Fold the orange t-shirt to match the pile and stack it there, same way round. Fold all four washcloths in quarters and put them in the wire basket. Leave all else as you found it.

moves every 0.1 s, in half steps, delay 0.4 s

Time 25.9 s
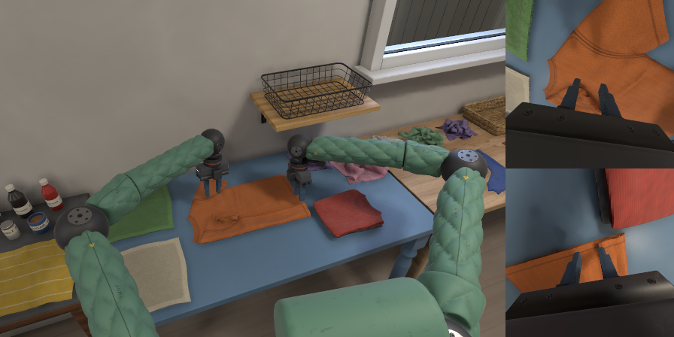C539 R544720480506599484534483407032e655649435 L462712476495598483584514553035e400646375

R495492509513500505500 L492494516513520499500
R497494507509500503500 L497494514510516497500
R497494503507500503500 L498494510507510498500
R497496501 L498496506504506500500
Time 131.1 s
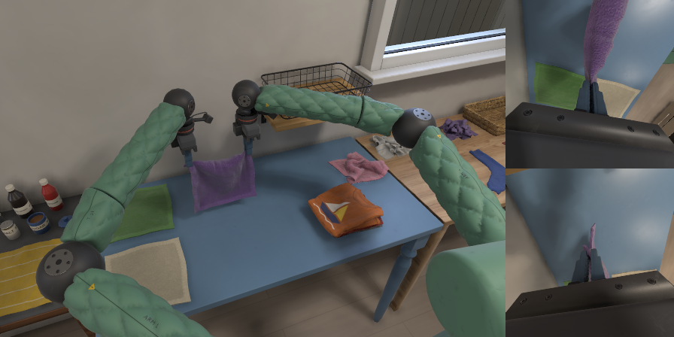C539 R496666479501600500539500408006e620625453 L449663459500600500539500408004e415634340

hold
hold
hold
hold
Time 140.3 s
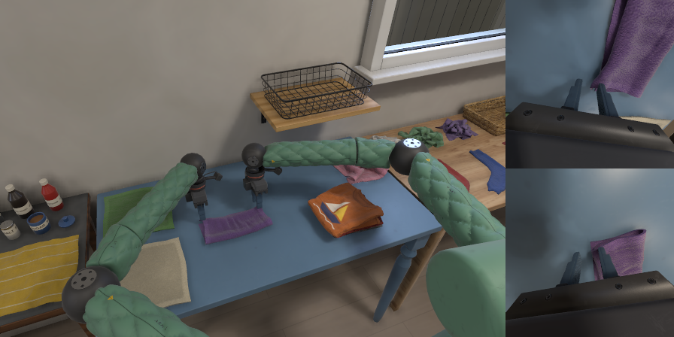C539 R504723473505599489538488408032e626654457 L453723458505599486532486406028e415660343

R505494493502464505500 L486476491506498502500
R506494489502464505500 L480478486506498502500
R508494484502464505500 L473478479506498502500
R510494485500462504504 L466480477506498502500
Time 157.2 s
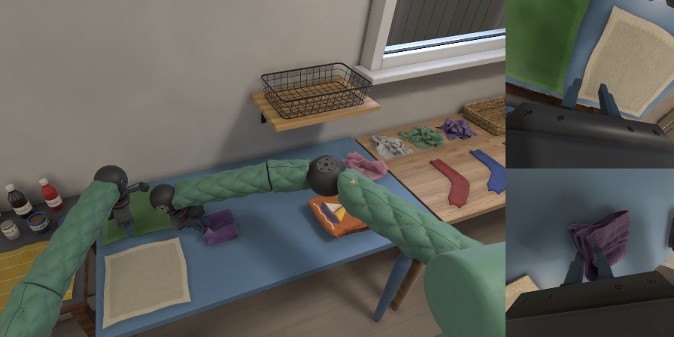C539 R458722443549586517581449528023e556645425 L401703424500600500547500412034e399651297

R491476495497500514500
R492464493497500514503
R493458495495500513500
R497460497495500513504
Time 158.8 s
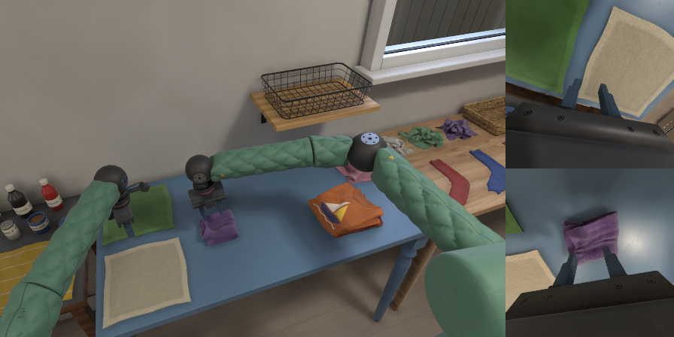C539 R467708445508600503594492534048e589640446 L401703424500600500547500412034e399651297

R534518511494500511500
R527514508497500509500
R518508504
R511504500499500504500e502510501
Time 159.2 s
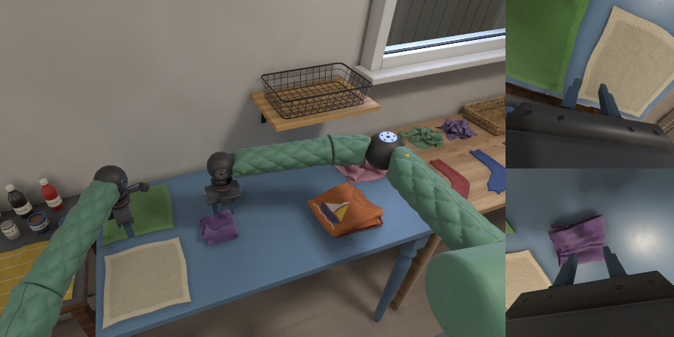C539 R476710448497600499594504534049e605644452 L401703424500600500547500412034e399651297

hold
hold
hold
hold
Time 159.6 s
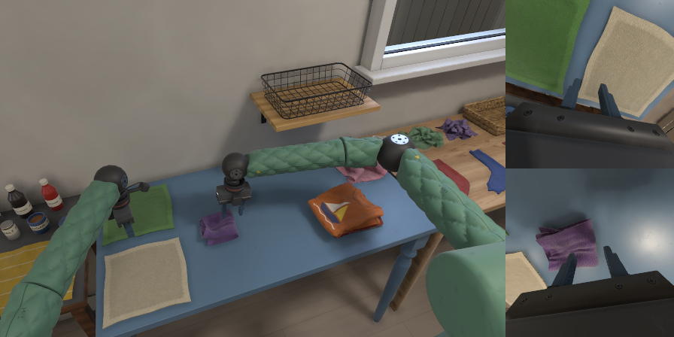C539 R481714450490599496593511534051e614649455 L401703424500600500547500412034e399651297

R502504501499500502496
R500518500499500504500
R499528497499502504493
R497530497499502504500
R497528497498500506496
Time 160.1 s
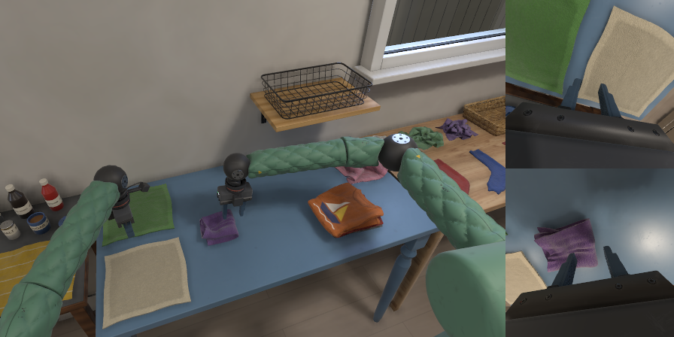C539 R482714450489599495593512534051e615648455 L401703424500600500547500412034e399651297

R497530497498500506500
R497526497499500504500
R499514497
R501504498
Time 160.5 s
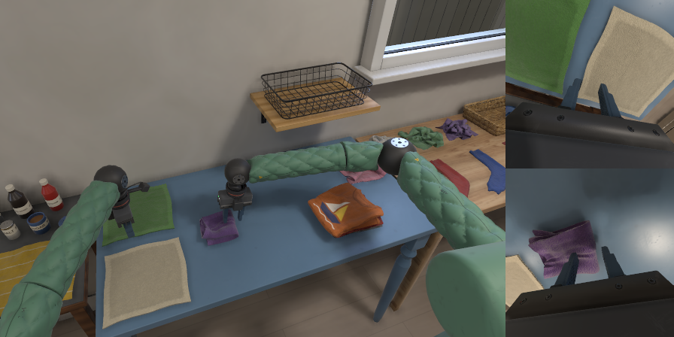C539 R481721450486599494593515533040e615652455 L401703424500600500547500412034e399651297

R501502498
R501504498
hold
hold
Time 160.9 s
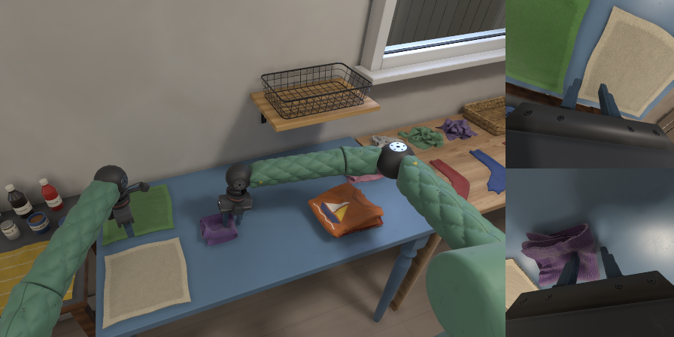C539 R480725450484598493593517533039e615656455 L401703424500600500547500412034e399651297

R501502498
R499502497500500500495
R499502497
R499502497500500500489
R500502496
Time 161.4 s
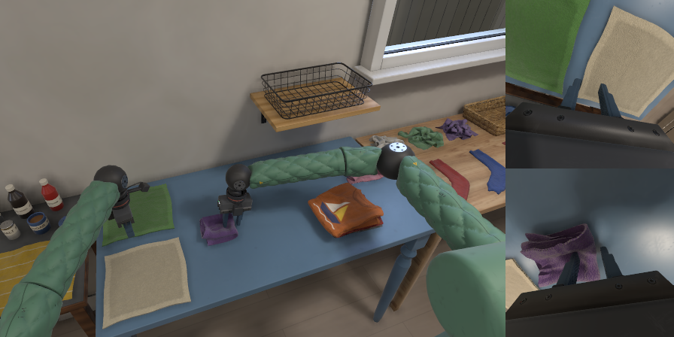C539 R480726450484598493593518533039e615656455 L401703424500600500547500412034e399651297

R500502496500500500492
hold
R499504497501500498494
hold
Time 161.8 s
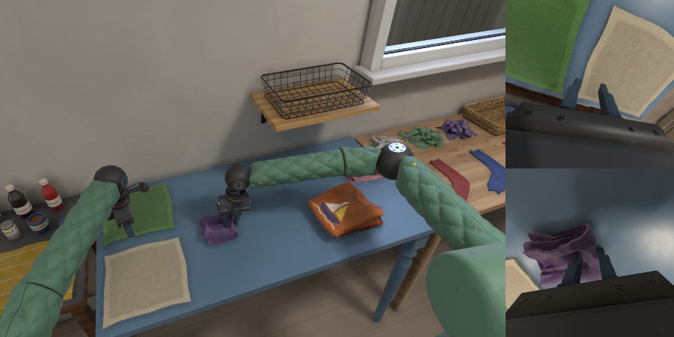C539 R479726450483598493593518533028e614657455 L401703424500600500547500412034e399651297

R500504496501500498493
R500504496
R497504497498500499494
hold
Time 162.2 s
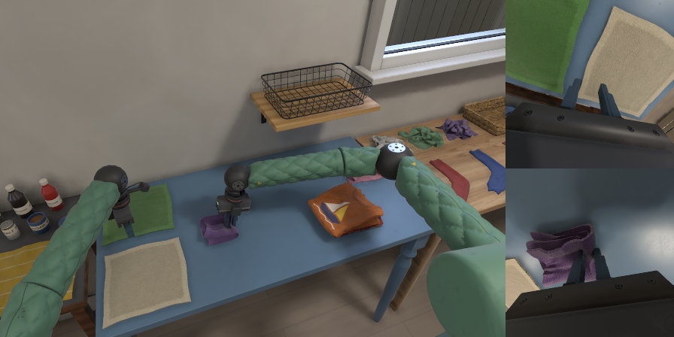C539 R478726449483598493593518533017e614657455 L401703424500600500547500412034e399651297

R501506498500500500495
R501506498500500500495
R501506498
R503504499
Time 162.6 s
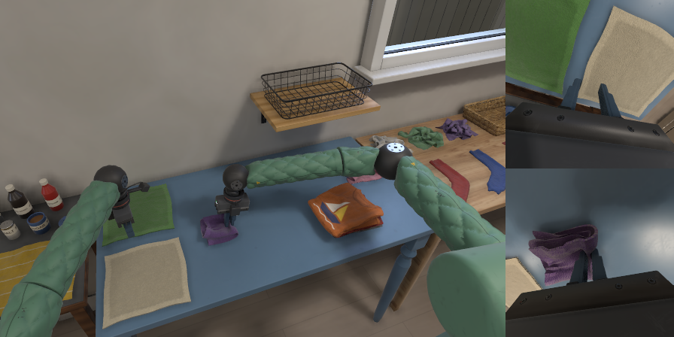C539 R478725449484598493593517533009e613656455 L401703424500600500547500412034e399651297

hold
R503504499
hold
hold
hold
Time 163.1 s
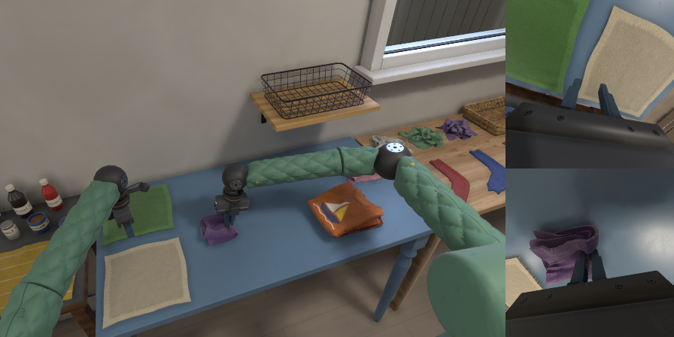C539 R477725449484598493593517533008e612656455 L401703424500600500547500412034e399651297

R503502499
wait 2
R503496499
R503494497
R501486496
R497474497
R496460494
R496450494
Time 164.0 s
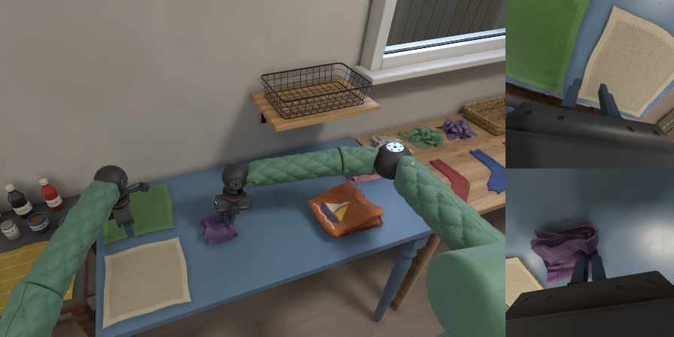C539 R477724449484598493593517533008e612656455 L401703424500600500547500412034e399651297

R498440493
R498434493
R500422494501500503500
R504414495503500503500
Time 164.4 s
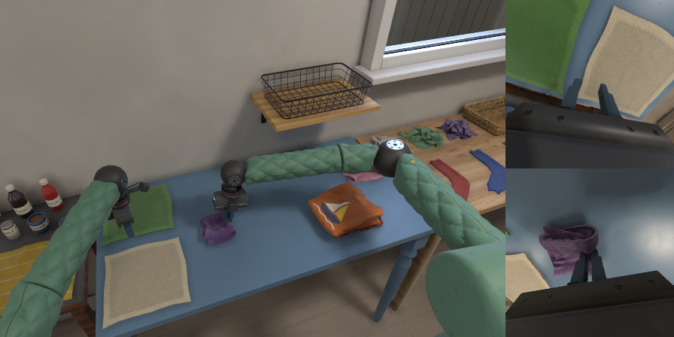C539 R476719448484599493593517533008e612654454 L401703424500600500547500412034e399651297

R510406495507500503500
R517402496507502503500
R522396498507502503500e514446497
R528400500507502503500
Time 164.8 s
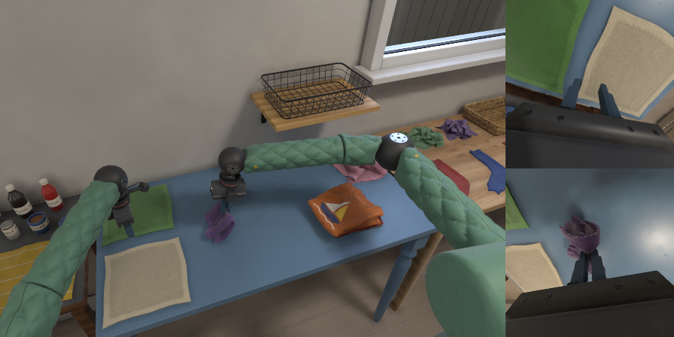C539 R476704447483598494593518533008e612647454 L401703424500600500547500412034e399651297

R531398503509500503500
R533400504509500505500
R537400505509502505500
R537404505507502503500
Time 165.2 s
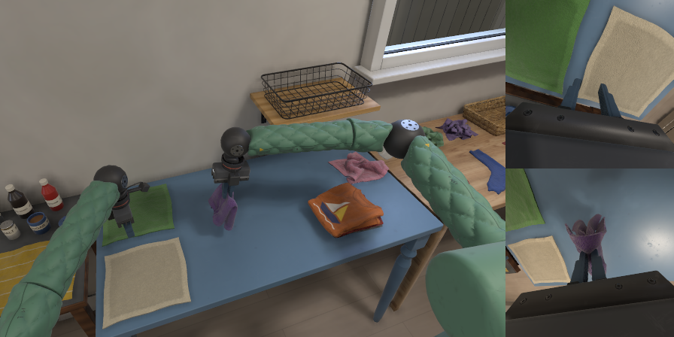C539 R479684447482598500593517533008e615635454 L401703424500600500547500412034e399651297

R536404507507502503500
R536404511507502503500e522456491
R536406513
R539402517502500501500
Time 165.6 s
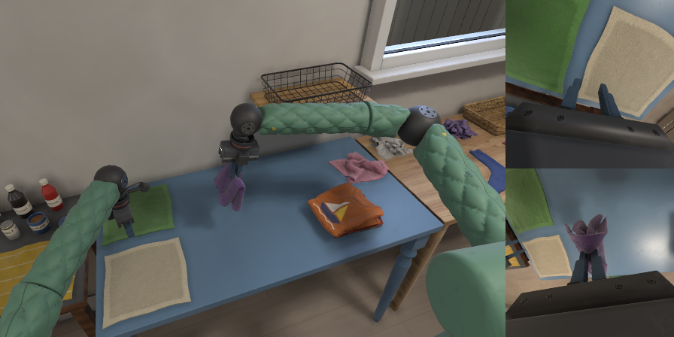C539 R486663448479598506593518534008e623623453 L401703424500600500547500412034e399651297

R542398518
R544400520
R547400524
R546408526e514470490
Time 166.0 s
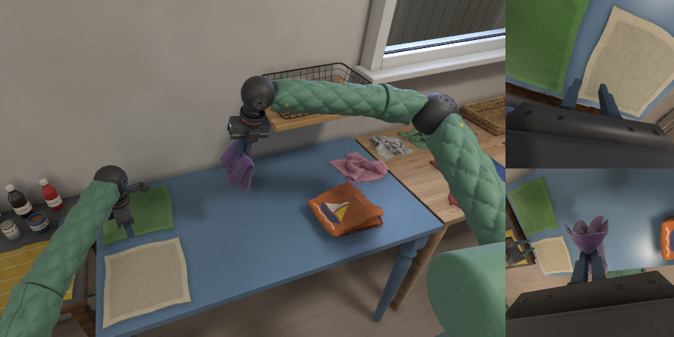C539 R492646450478597511593517533008e629612451 L401703424500600500547500412034e399651297

R530442516e505482493
R511480504
hold
R501498498
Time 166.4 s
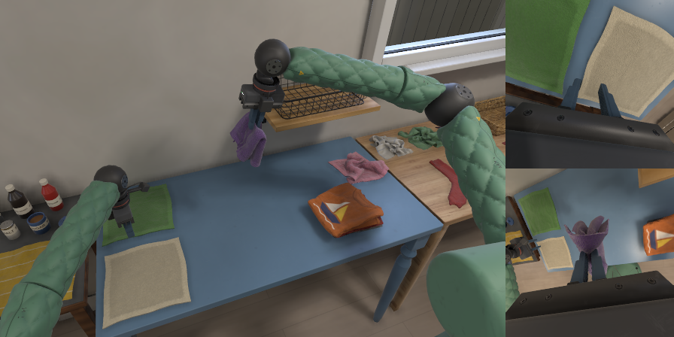C539 R502622455478597511593518533008e636604449 L401703424500600500547500412034e399651297

R504494500
R520466510
R538430525
R552418532
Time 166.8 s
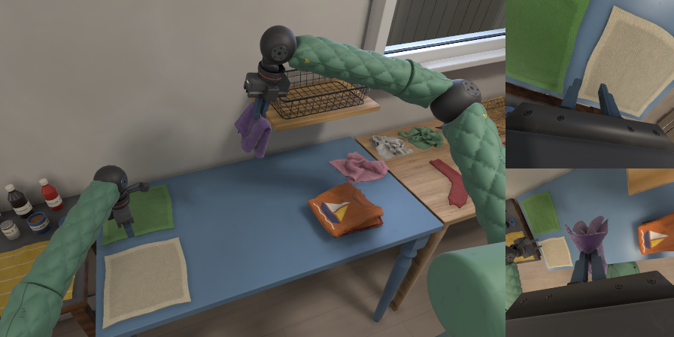C539 R504617457478597511593517533008e638601448 L401703424500600500547500412034e399651297

R557424536
R556442538
R559452543
R562460551e524496498
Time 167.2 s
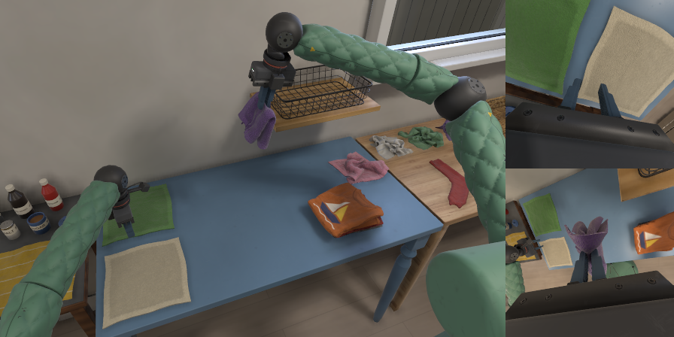C539 R508611459478597511593517533008e640599447 L401703424500600500547500412034e399651297

R565462556
R569462568
R568470574
R569474583
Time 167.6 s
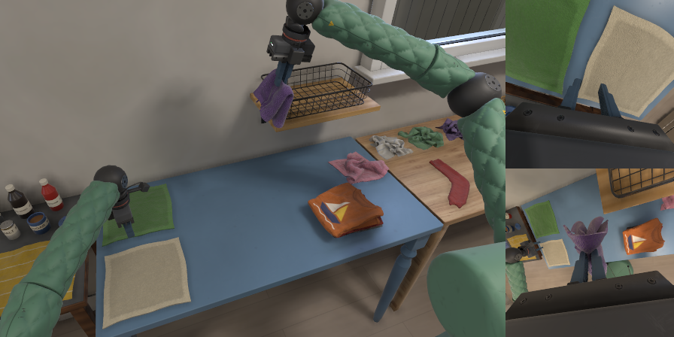C539 R521597469478597510593518533008e647596446 L401703424500600500547500412034e399651297

R565478584
R559484582
R555488582e493504502
R548498582
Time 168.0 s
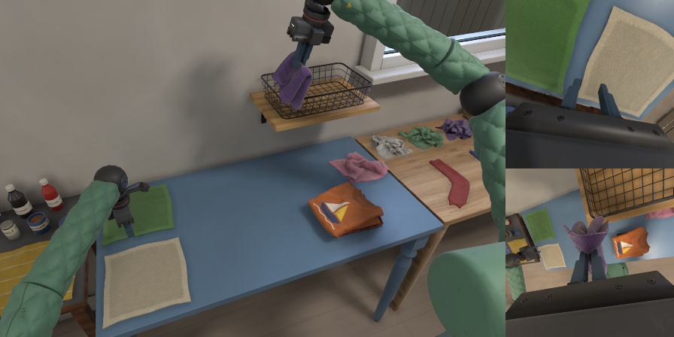C539 R535590484478597510593518533008e654595445 L401703424500600500547500412034e399651297

R543504580
R535514577
R533518578
R527522572
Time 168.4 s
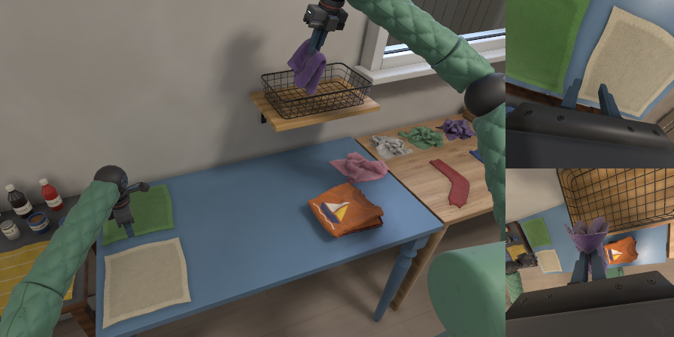C539 R547587503478597510593518533008e658596445 L401703424500600500547500412034e399651296

R521522565
R516522555
R512522547
R511518538
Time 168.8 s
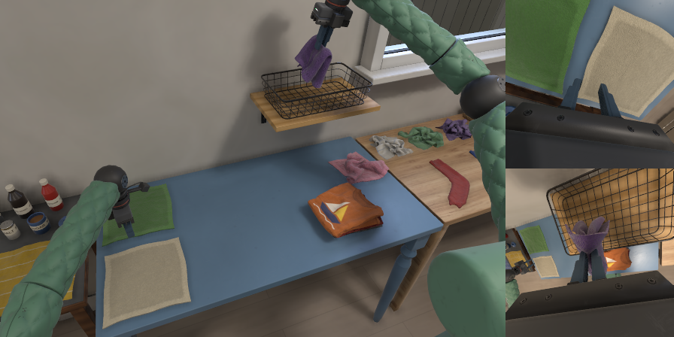C539 R554591520478597510593518533008e656598446 L401703424500600500547500412034e399651296

R510514529
R508506518
R505504510
hold
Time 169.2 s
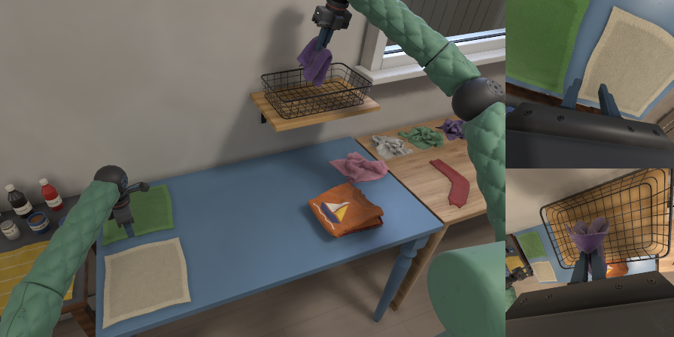C539 R557596532478597510593517534008e652600448 L401703424500600500547500412034e399651296

R503498499
hold
hold
hold
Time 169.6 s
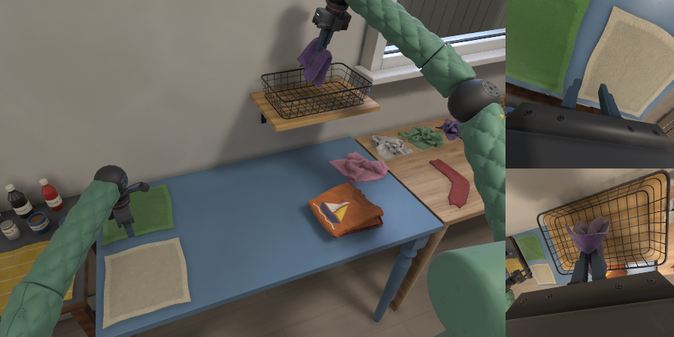C539 R558598536478597511593517533008e650601448 L401703424500600500547500412034e399651296

hold
hold
hold
hold
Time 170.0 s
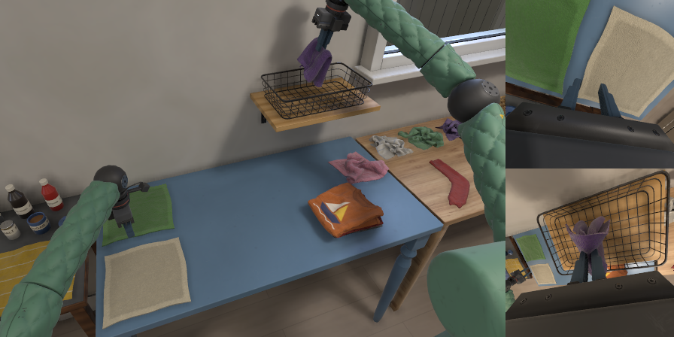C539 R558598536478597511593517533008e650601448 L401703424500600500547500412034e399651296

hold
hold
hold
hold
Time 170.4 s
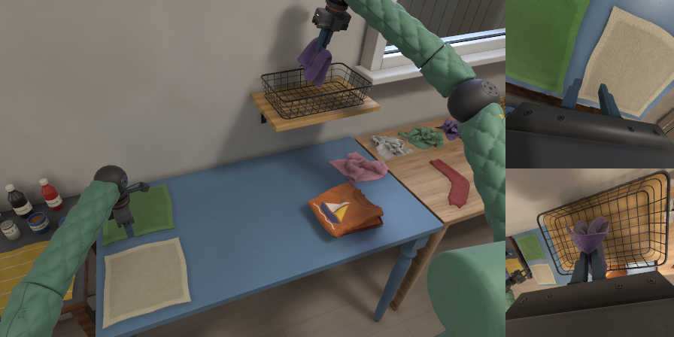C539 R558598536478597511593517533008e650601448 L401703424500600500547500412034e399651296

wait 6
R499502497
R493508495497498501500
R483518494494498500500
R478526492494498498500
R479532492494498498500
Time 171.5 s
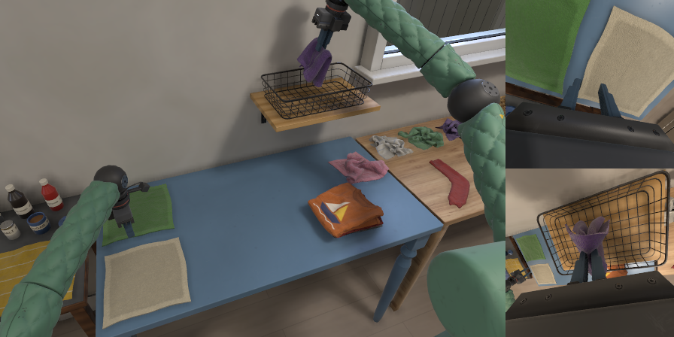C539 R558598536478597511593517533008e650601448 L401703424500600500547500412034e399651296

R485534494492500499500
R491534495492500499500
R495534496493498497500
R501534498494498498500
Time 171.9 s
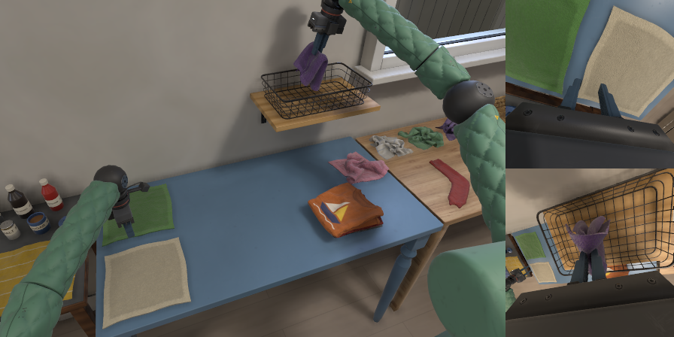C539 R554602535479597508592518534008e647603449 L401703424500600500547500412034e399651296

R505534498
R515536501
R522536504
R527534508
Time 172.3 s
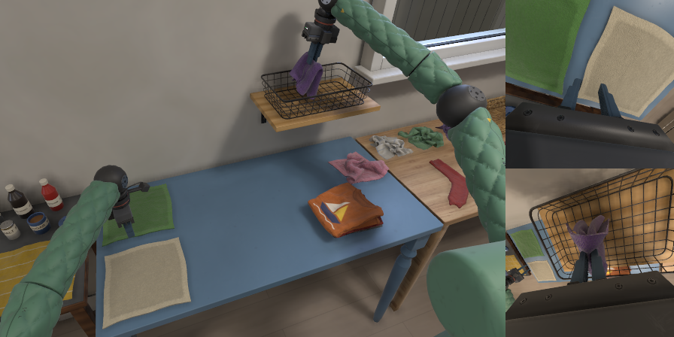C539 R551610535481598502593518534008e644606450 L401703424500600500547500412034e399651296

R525530507
R528526506
R530524507
R533522508
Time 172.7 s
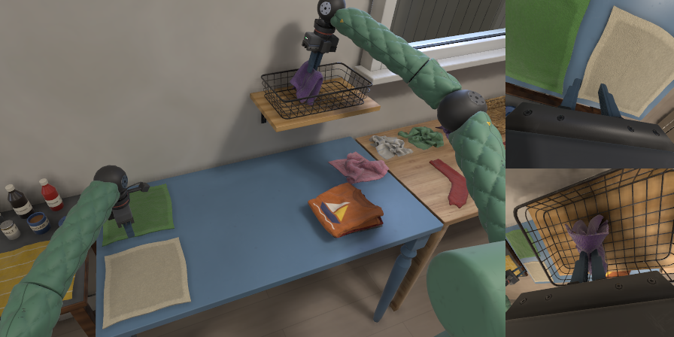C539 R553619536481598501593517534008e648611452 L401703424500600500547500412034e399651296

R536520511e500512504
R538518512
R539518510
R539518510
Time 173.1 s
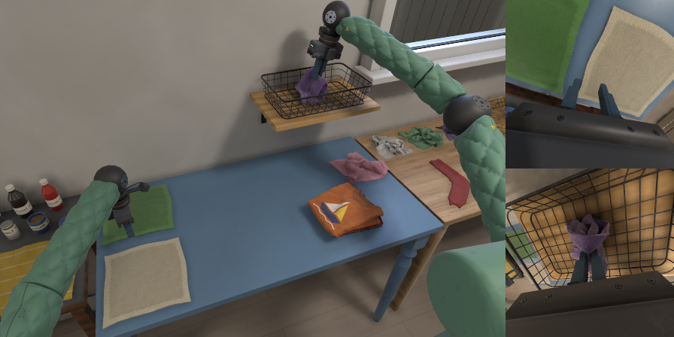C539 R558625537481598501592518534008e654615453 L401703424500600500547500412034e399651296

R536518511
R536518511
R536516511
R535514509
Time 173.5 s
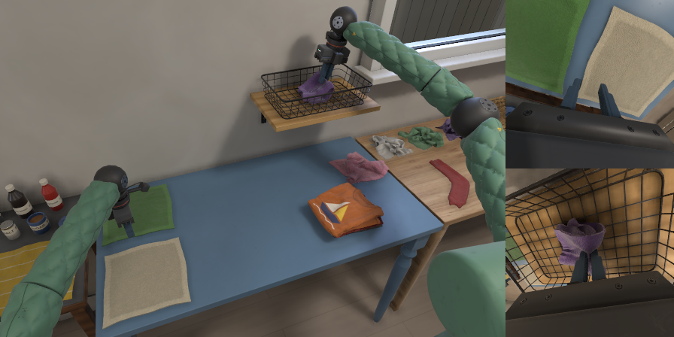C539 R565629540481598501592518534008e660617453 L401703424500600500547500412034e399651296

R533514508
R531512507
R527508508
R521506506
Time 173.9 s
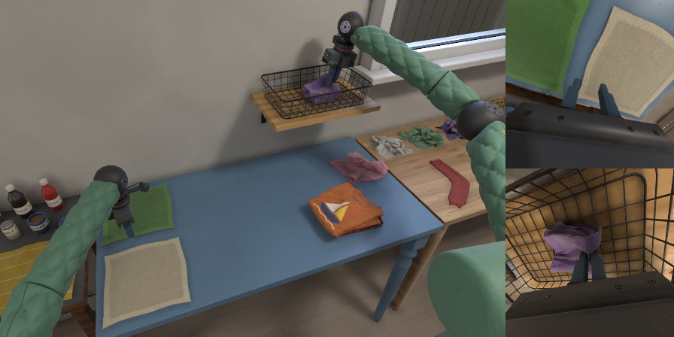C539 R573634543481598501592518534008e665620453 L401703424500600500547500412034e399651296

R518504504
R513502500
R509500499
hold
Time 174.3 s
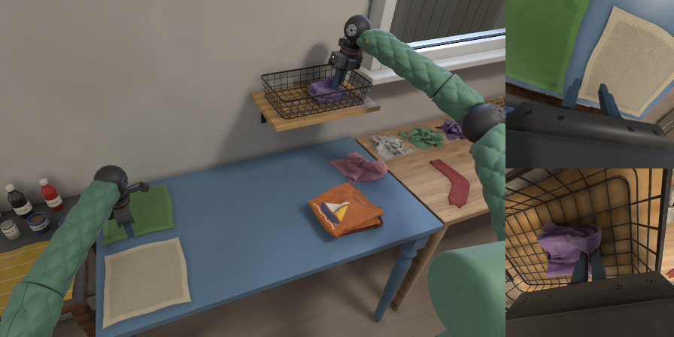C539 R579637545481598501592518534008e669622453 L401703424500600500547500412034e399651296

R504498500
hold
hold
R506498500500500500510
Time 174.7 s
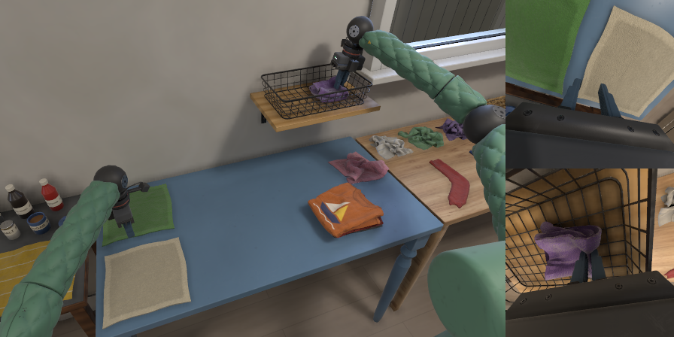C539 R581638546481598501592518534008e671623452 L401703424500600500547500412034e399651296

R512498502500500500512
R515498501
R515498501500500500510
R511498500
R508496501500500500503
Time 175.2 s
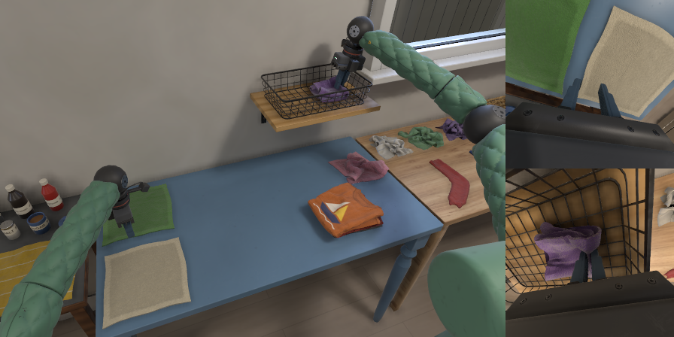C539 R581638546481598501592518534008e671623452 L401703424500600500547500412034e399651296

R508488501
R509476499
R507466498
R504458500500500500504
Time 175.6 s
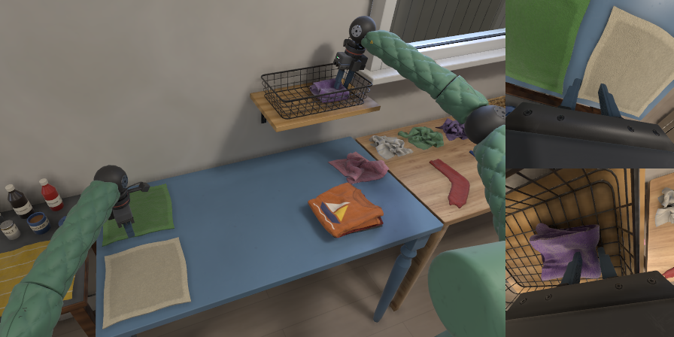C539 R584639547481598501593517534030e672623452 L401703424500600500547500412034e399651296

R505454498503502497500
R505454493505504491500
R506448489507504488500
R505442487507504488500
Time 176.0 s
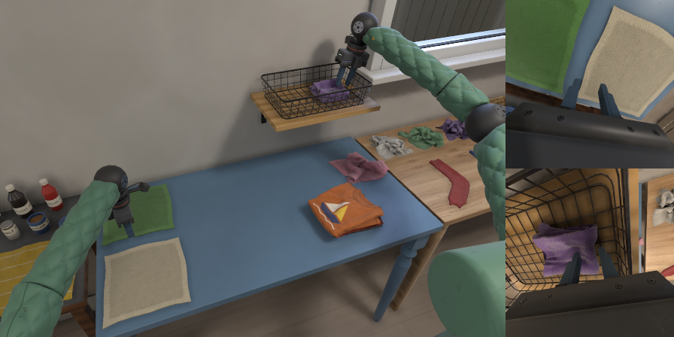C539 R585635547481598501593517534033e671621452 L401703424500600500547500412034e399651296

R504438482507504488500
R505436481507504488503
R504450482506504489500
R503466486
